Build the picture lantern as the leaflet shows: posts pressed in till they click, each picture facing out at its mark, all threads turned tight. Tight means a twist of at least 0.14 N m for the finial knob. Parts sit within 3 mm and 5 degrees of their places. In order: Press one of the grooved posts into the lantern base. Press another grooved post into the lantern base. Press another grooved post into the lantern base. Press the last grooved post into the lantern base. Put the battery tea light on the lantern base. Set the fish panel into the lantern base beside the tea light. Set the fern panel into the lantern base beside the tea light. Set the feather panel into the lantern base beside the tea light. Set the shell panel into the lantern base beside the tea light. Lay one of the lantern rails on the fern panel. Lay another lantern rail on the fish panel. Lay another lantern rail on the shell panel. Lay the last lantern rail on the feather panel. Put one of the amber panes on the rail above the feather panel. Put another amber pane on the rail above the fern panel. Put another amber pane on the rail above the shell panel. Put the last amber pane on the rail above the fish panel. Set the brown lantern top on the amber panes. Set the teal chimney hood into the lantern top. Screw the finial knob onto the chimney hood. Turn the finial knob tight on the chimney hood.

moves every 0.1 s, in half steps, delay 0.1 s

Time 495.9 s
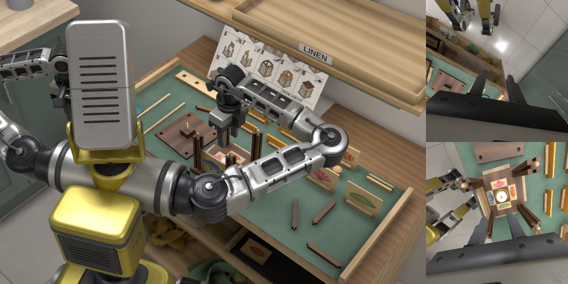C547 R511769503499600500567501574042e565727458 L406761513500600500407500536042e336721506

R590492471
R604506460
R614516460
R617524463
R617528465499498497500
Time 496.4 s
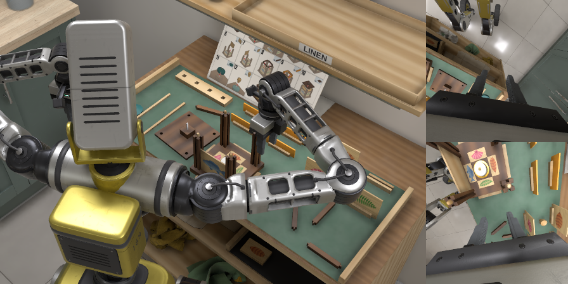C547 R539769495498600500568501574042e572731435 L406761513500600500407500536042e336721506

R617528465
R617528465
R616528467501498498500
R616528467501496498500
R616528467
